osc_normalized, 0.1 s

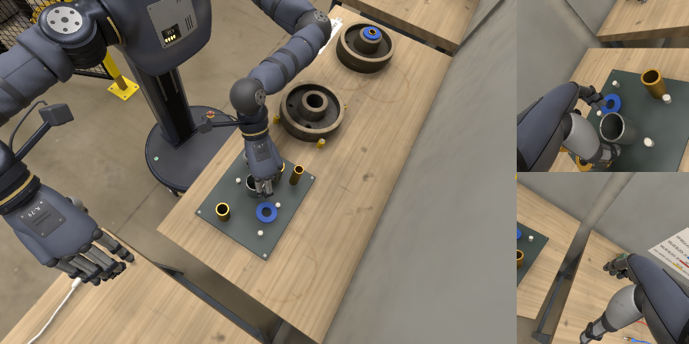R 462 -440 1112, 0 0 -100, 100 0 0, 96, tips 15 -12 123, 21 106 124, 4 106 125, -13 107 122, -28 104 102. L 536 -135 937, 0 0 -100, -90 43 0, 66, tips 15 -6 124, 24 -87 125, 6 -87 126, -10 -40 66, -21 -39 60. Camera 689 -343 1581, -23 32 -92, 74 67 5

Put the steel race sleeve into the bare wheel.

[0.000, 0.000, 0.000, 0.000, 0.000, 0.000, -1.00, 0.000, 0.000, 0.000, 0.000, 0.000, 0.000, 0.000, 0.000, 0.000, 0.000, 0.000, 0.000, 0.000, 0.000, 0.000, 0.004, -0.004, -0.043, 0.000, 0.000, 0.000, -0.37, 0.000, 0.000, 0.000, 0.000, 0.000, 0.000, 0.000, 0.000, 0.000, 0.000, 0.000, 0.000, 0.000, 0.000, 0.000]
